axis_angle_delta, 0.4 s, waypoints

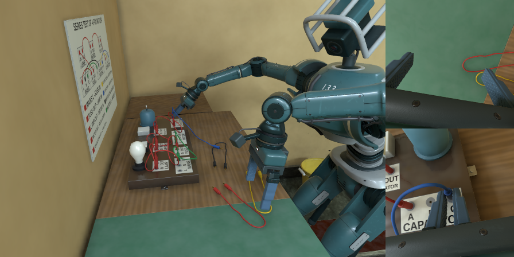R 610 -522 69, 70 -1 -71, 0 -100 1, 11. L 443 358 174, 19 0 -98, 0 -100 0, 110. Base. Camera 641 956 595, -8 -92 -38, -99 10 -5

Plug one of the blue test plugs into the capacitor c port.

right position: 0.0 0.0 -0.9; rotation: 0.41 0.88 -0.23 1.1; gripper: 0.0
left position: 0.1 0.0 0.0; rotation: 0.47 0.88 0.07 0.6
base: 0.0 0.0 0.0
